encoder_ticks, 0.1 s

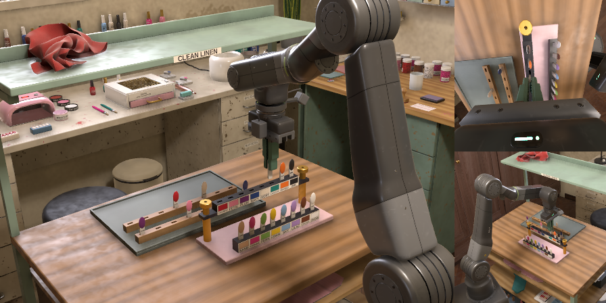R joints -12 29 80 0 71 85, 552 37 151, 0 0 -100, -96 -28 0, 5. Torso joints 406. Base. Camera -573 523 706, 87 -30 -39, -33 -94 -3
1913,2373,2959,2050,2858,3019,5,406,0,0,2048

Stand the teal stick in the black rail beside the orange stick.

1919,2375,2966,2050,2849,3018,0,406,0,0,2048
